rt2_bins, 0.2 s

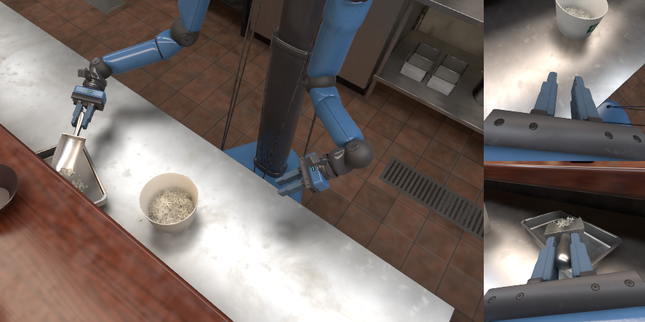R 581 -353 108, 85 50 -16, 52 -84 18, 21. L 389 291 159, 56 -56 -61, -71 -71 0, 24. Camera 896 478 1037, -47 -31 -83, -61 79 6

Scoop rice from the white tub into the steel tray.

0 129 129 131 101 128 133 255 128 128 128 128 128 128 190
